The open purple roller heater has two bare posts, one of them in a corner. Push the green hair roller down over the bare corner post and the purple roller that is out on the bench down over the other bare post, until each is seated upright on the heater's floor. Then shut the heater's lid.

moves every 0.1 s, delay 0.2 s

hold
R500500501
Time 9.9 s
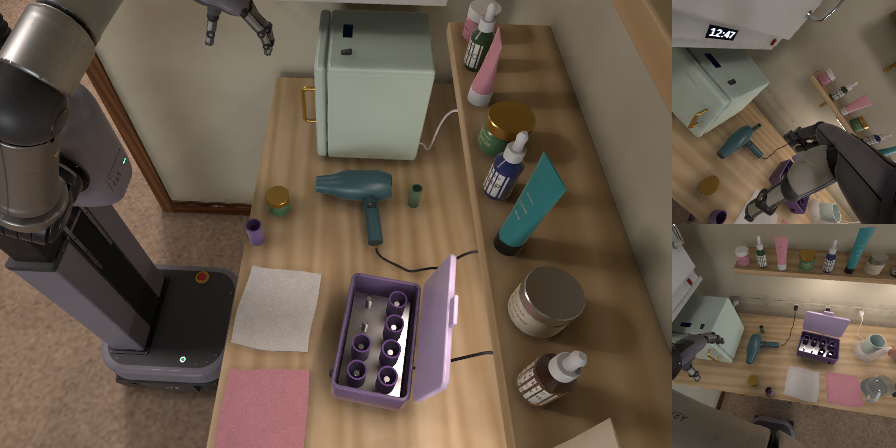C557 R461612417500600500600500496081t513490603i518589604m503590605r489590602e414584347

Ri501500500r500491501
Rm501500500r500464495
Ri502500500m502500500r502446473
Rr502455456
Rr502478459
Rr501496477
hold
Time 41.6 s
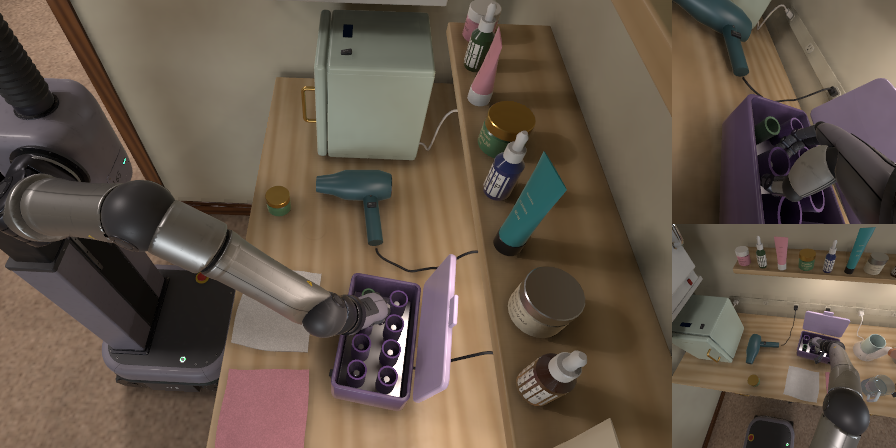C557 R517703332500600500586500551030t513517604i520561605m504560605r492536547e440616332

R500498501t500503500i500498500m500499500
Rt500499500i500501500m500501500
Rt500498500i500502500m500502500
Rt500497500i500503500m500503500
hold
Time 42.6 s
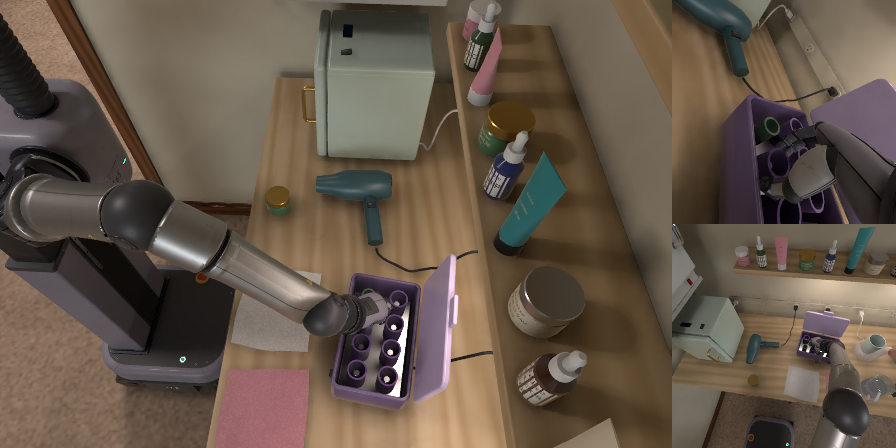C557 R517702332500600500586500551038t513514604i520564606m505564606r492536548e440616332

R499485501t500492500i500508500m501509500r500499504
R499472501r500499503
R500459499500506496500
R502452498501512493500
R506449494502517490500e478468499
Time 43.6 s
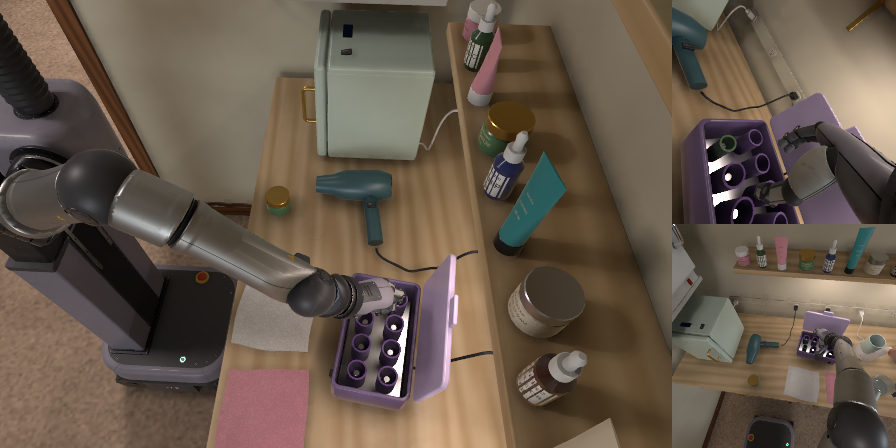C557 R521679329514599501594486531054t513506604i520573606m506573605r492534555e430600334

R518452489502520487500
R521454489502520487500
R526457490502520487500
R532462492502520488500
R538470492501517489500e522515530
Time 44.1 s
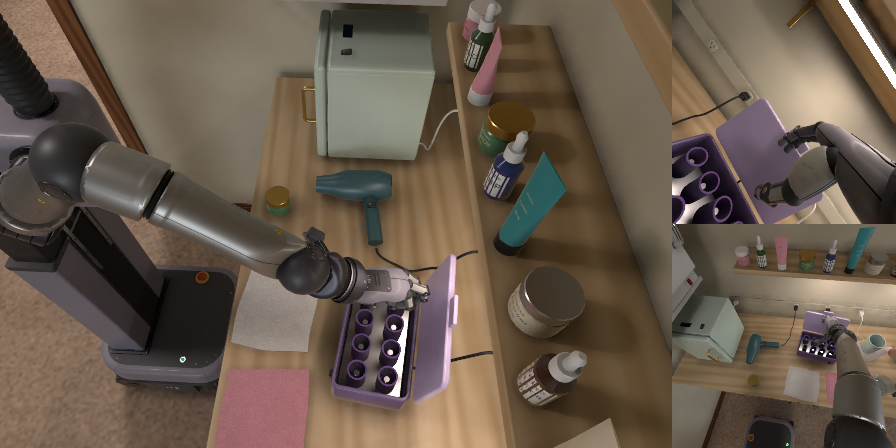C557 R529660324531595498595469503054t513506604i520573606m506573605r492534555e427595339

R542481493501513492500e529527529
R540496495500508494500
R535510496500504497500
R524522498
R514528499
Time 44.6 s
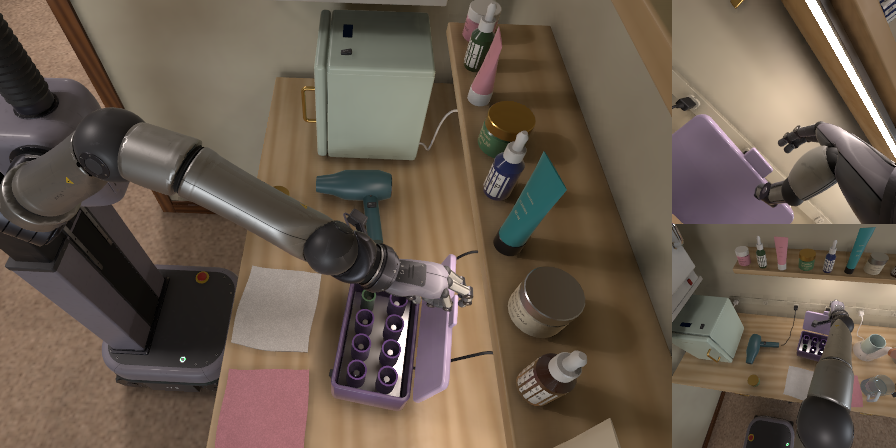C557 R544652320541591492590459484054t513506604i520573606m506573605r492534555e438604349

R505529501
R500526501
R499518501
hold
hold
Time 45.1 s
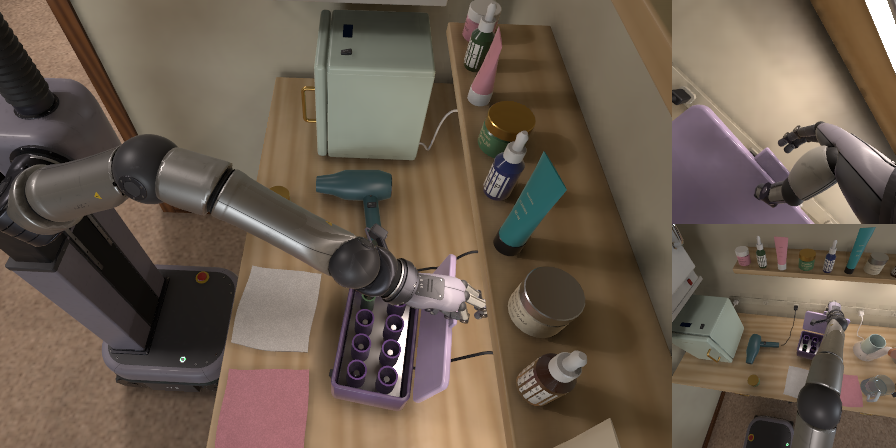C557 R549662320541591492589458484054t513506604i520573606m506573605r492534555e441611346

hold
hold
R487497502
R476496503500501499500
R464496506e465470451
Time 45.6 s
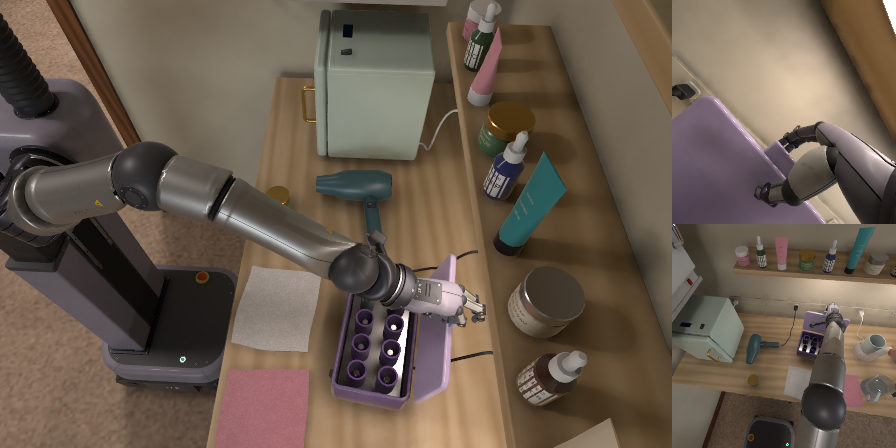C557 R549664320541591492589458484054t513506604i520573606m506573605r492534555e441611344

R457496510e460475445
R453500513500503499500e460482448
R451505514499507498500e463488454
R450512513499512496500e470494464
R450518511498516495500e479498475
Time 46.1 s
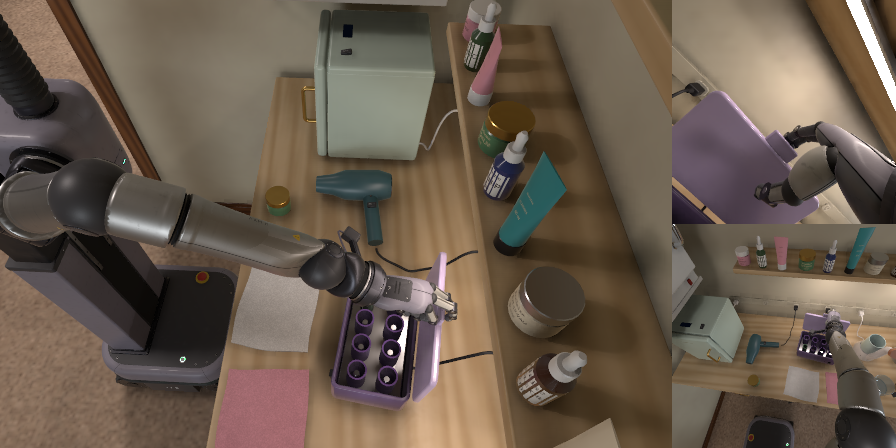C557 R534664321542590491588457481054t513506604i520573606m506573605r492534555e427602325

R453526509498519494500
R457531508498520494500
R464535506498519494500
R470538505497517495500
R476538504497515496500
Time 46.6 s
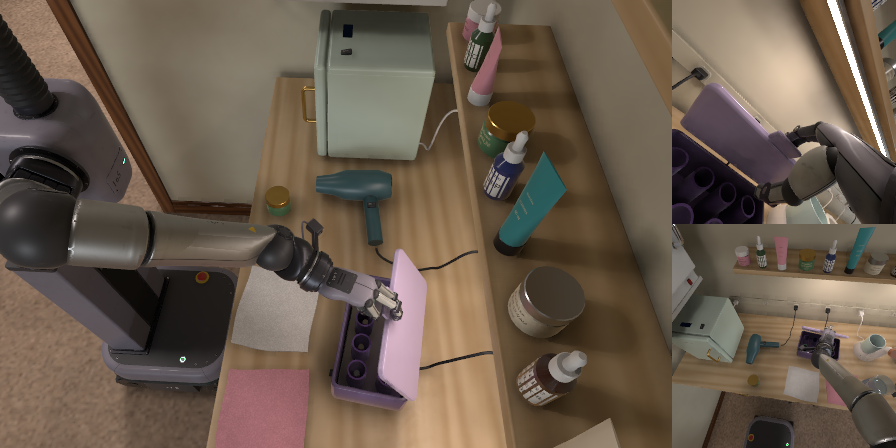C557 R516673324545587479579451463054t513506604i520573606m506573605r492534555e423603318

R482536503497512496500
R487532502497508496500
R491529502497504496500
R493525502498502497500
R495521502498501497500
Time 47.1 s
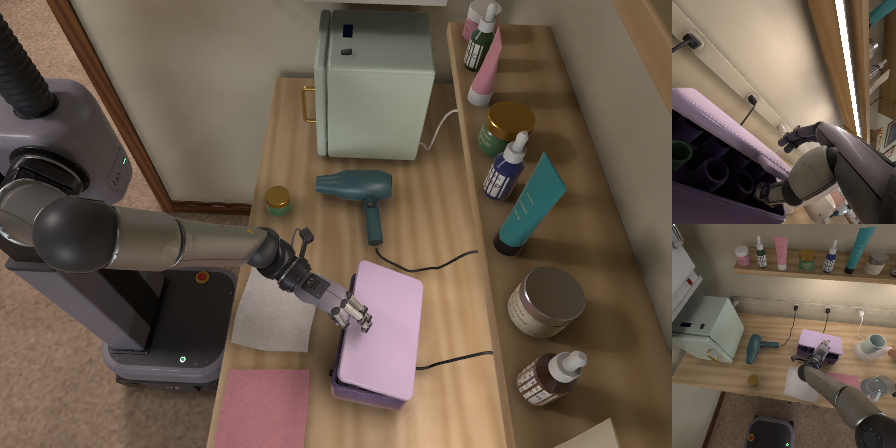C557 R508687325545583468568445452055t513506604i520573606m506573605r492534555e430609321

R497515502
R499511501
R499507501499500499500
R499505501
R499503501
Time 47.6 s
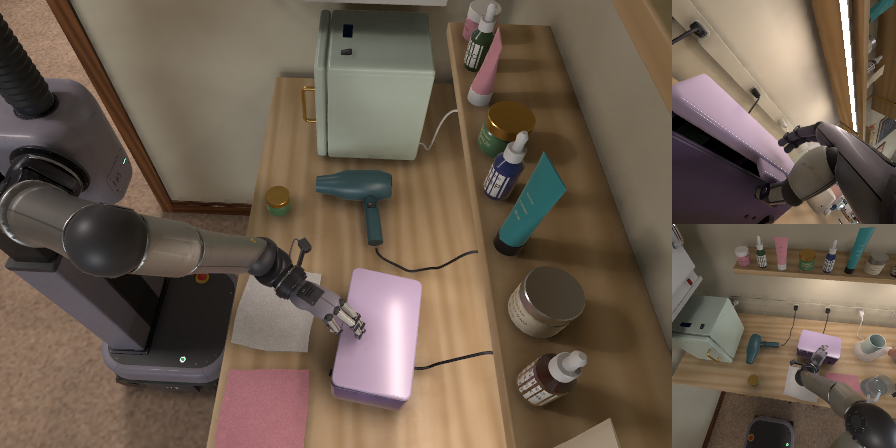C557 R507694325547581466566442452055t513506604i520573606m506573605r492534555e434614322

R500502501
R500502501
R500502501499500499500
R500502501
R500502501t500501500
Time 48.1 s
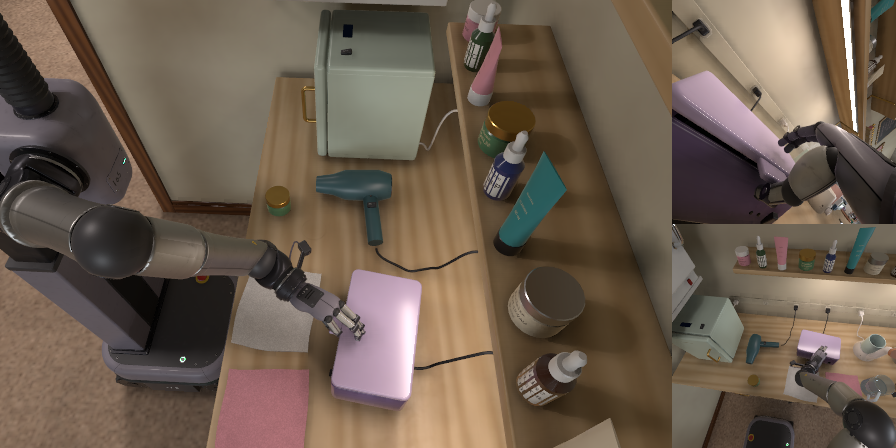C557 R507696325548581465565441453055t513505604i520573606m506573605r492534555e435615322

R500502501
R499502501
hold
hold
hold
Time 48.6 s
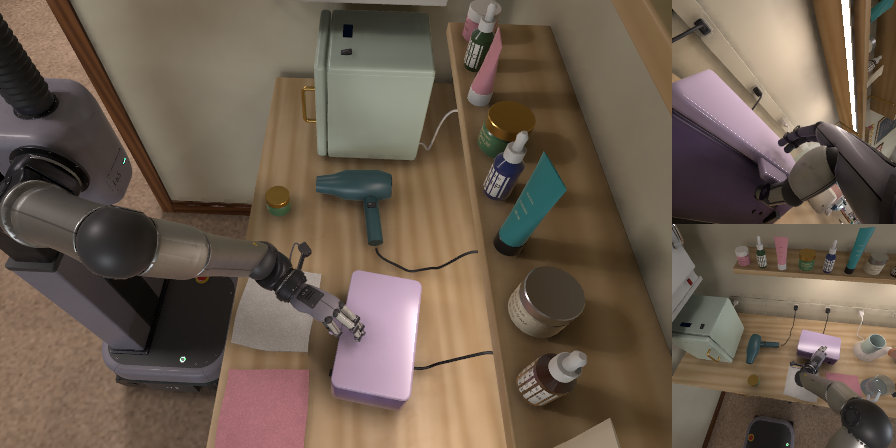C557 R507697325549580465565440453055t513505604i520573606m506573605r492534555e436616323

hold
R490496503t500496500i500504500m500504500
R481492505t500490500i500510500m500510500
R473485506
R470477506
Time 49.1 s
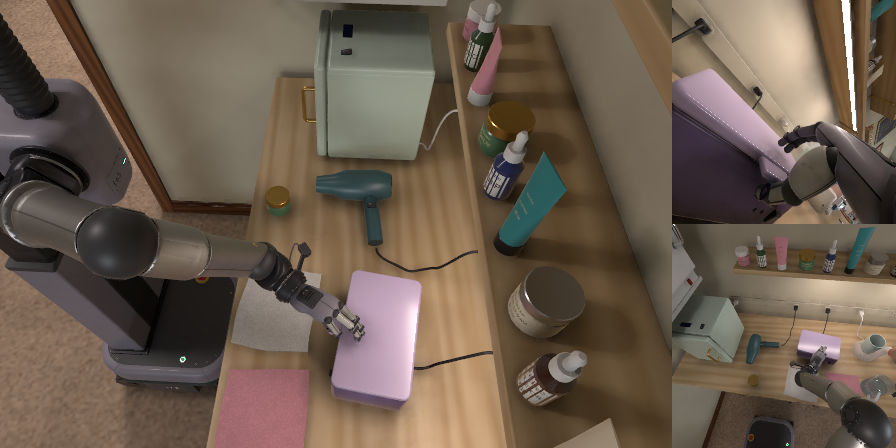C557 R506697325549580465565440453058t513504604i520575606m506575606r492534555e435615322

R472466506
R476458506
R480456505
R483460504
R489472503
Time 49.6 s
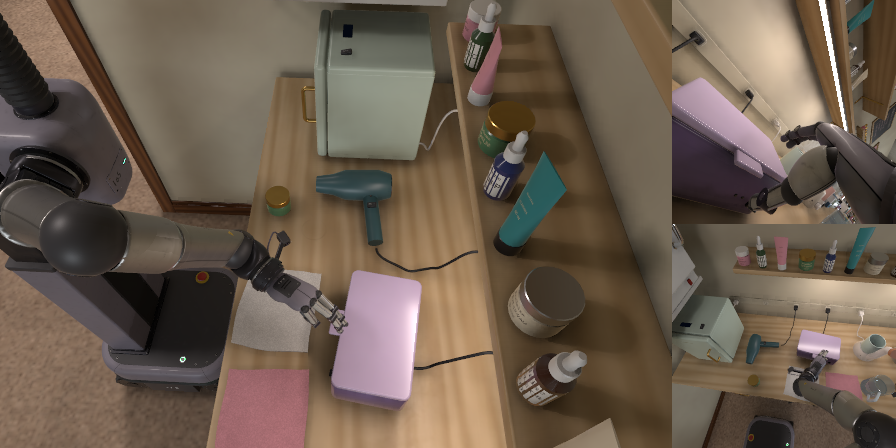C557 R496686327549580465565440453074t513496604i520583606m506583605r492534555e426605319

R494484502
hold
hold
hold
hold
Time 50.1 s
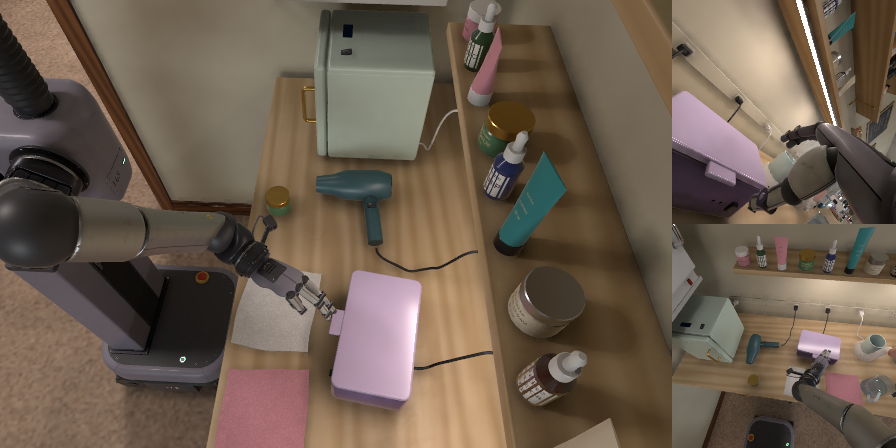C557 R492677328549580465565440453074t513496604i520583606m506583605r492534555e420600318

hold
hold
hold
hold
hold
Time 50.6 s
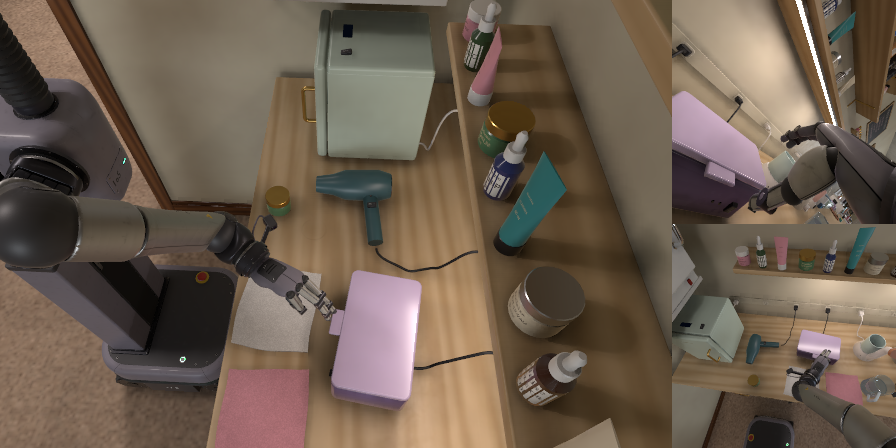C557 R492677328549580465565440453074t513496604i520583606m506583605r492534555e420600318

hold
hold
hold
hold
hold
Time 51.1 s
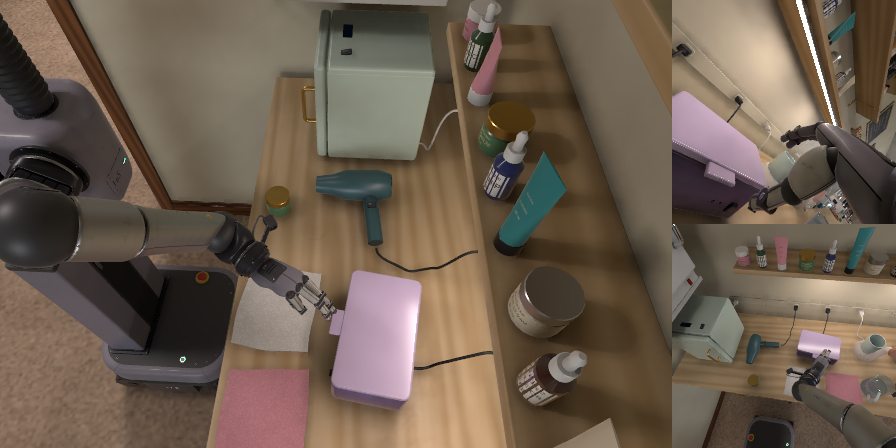C557 R492677328549580465565440453074t513496604i520583606m506583605r492534555e420600318

hold
hold
hold
hold
hold
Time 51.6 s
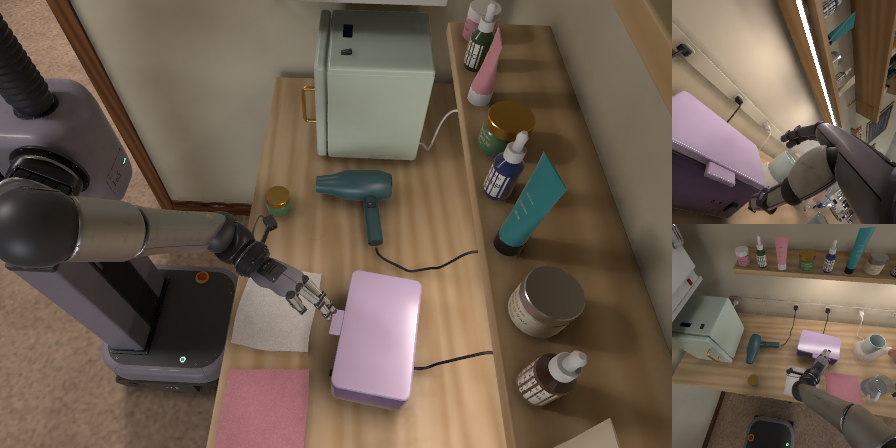C557 R492677328549580465565440453074t513496604i520583606m506583605r492534555e420600318

done
